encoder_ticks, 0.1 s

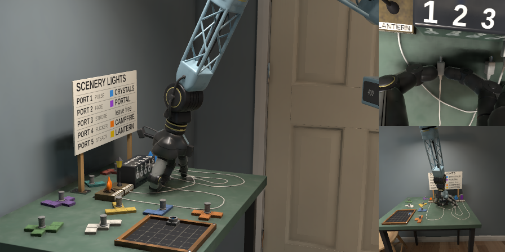R joints -11 57 -22 104 -130 -11 -113, 763 -117 5, 23 -17 -96, -43 -90 6, 9, tips 0 -19 157, 30 124 157, 0 14 161, -30 125 157. Torso joints 585. Camera 852 1381 465, -11 -98 -18, -99 11 1
1926,2697,1796,3229,568,1920,761,9,0,-19,157,30,124,157,0,14,161,-30,125,157,585

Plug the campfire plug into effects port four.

1923,2701,1794,3228,568,1921,762,0,0,-4,149,30,117,163,0,-11,144,-30,117,163,585
